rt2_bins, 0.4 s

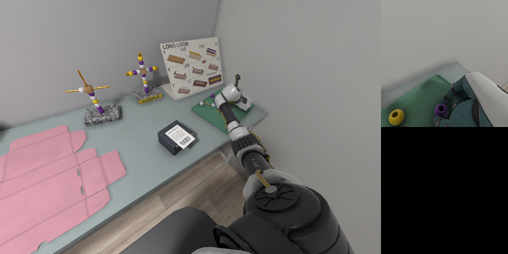R 463 -741 27, 38 -45 -81, -76 -65 0, 9, tips 16 29 124, 17 62 125, 7 44 71, -10 41 63, -21 39 57. Base. Head -35 41. Camera 133 -54 534, 50 -43 -75, -57 -81 9

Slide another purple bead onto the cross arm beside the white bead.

0 129 133 169 120 155 146 255 127 118 131 127 137 131 128 128 125 128 129 126 128 128 126 128 128 128 128 128
